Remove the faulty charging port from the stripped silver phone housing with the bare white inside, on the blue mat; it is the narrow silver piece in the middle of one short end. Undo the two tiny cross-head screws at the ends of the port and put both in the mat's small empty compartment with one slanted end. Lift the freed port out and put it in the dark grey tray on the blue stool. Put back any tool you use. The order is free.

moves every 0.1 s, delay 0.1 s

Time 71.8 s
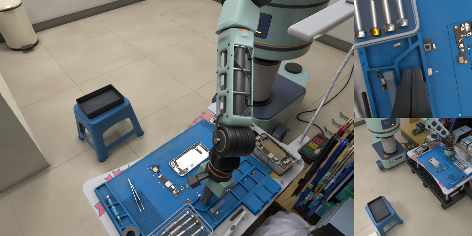C546 R510671327473594478437500578000e538556413

hold
R500501500
R500503501
R500505500
R500505500
R500505500
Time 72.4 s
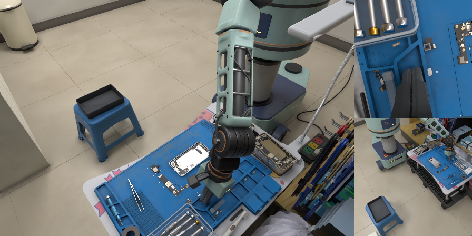C546 R510672327473594478437500578000e538557413

R500505500
R500500500
hold
hold
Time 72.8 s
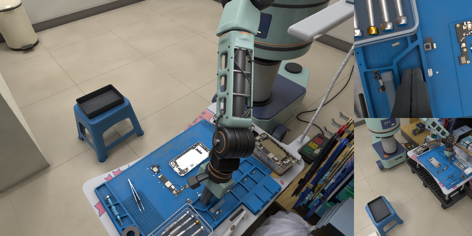C546 R510672327473594478437500578000e539557413

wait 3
R500499500
R500498500
R499498502
R498498503
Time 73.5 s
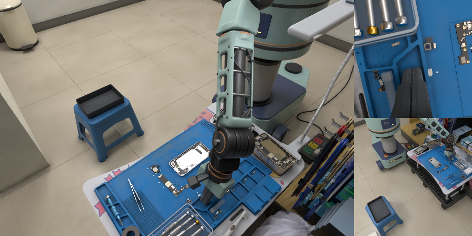C546 R510672327473594478437500578000e538557413

R496498504
R496499506
R492499510
R487499516
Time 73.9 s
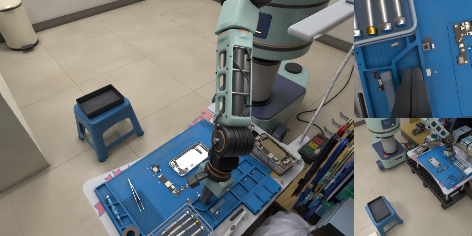C546 R509672329474594478437501578000e537555414

R484499519
R483499520
R482499521
R482499521
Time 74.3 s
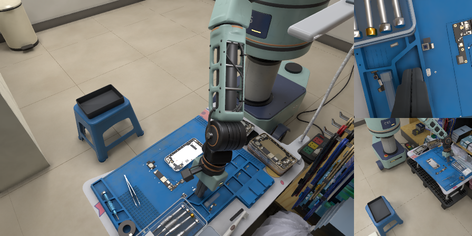C546 R505672333474594478437501578000e532552416

R482499521
R482499521
R482499521
R482499521
